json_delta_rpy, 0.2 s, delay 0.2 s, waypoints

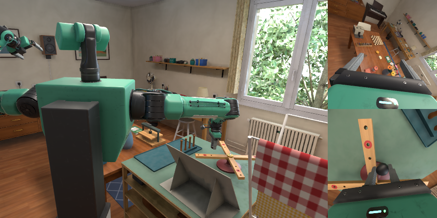R 571 -641 134, 0 0 -100, 99 16 0, 34. L 467 514 746, 90 0 -44, 19 -89 41, 110. Base. Camera -721 -315 786, 96 3 -29, 4 -100 3

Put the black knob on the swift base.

{"right": {"position": {"x": -27.4, "y": -71.1, "z": 10.0}, "rotation": {"roll": -0.4, "pitch": 0.0, "yaw": 16.5}, "grip": 0.22}, "left": {"position": {"x": 0.0, "y": 0.3, "z": -0.1}}, "base": {"forward": 0.0, "left": -0.1, "turn_left": 0.0}}
